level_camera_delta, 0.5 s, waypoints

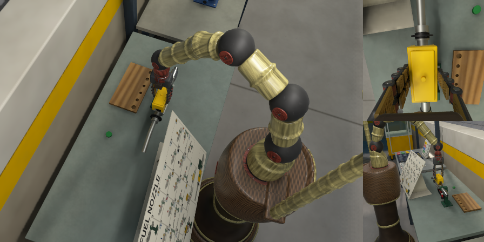R 28 1306 798, 4 100 0, -95 4 30, 55. Base. Camera 1556, 8 89 45, 100 -9 0

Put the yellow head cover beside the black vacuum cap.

R500514500500500498497
